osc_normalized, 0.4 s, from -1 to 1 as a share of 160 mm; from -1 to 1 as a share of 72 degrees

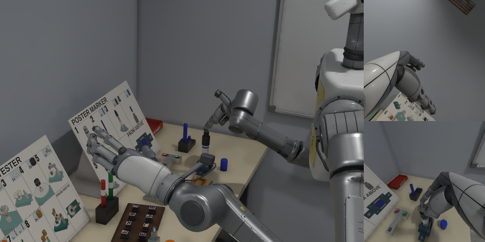R 482 -454 175, 63 -3 -78, -4 -100 0, 0, tips 16 38 134, 18 59 136, 7 47 70, -11 45 62. L 530 415 512, 56 -83 3, -76 -53 -38, 104, tips 9 10 133, 25 -112 135, 7 -113 135, -11 -113 131. Base. Camera 189 1508 1069, 18 -90 -41, -98 -21 4

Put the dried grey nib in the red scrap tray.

[-0.004, -0.001, 0.082, 0.000, 0.000, 0.000, 1.00, 0.000, 0.000, 0.000, 0.000, 0.000, 0.000, 0.000, 0.006, -0.005, -0.003, 0.007, -0.006, 0.000, 0.002, -0.001, 0.000, 0.000, 0.000, -1.00, 0.000, 0.000, 0.000, 0.000, 0.000, 0.000, 0.000, 0.000, 0.000, 0.000, 0.000, 0.000, 0.000, 0.000, 0.000]
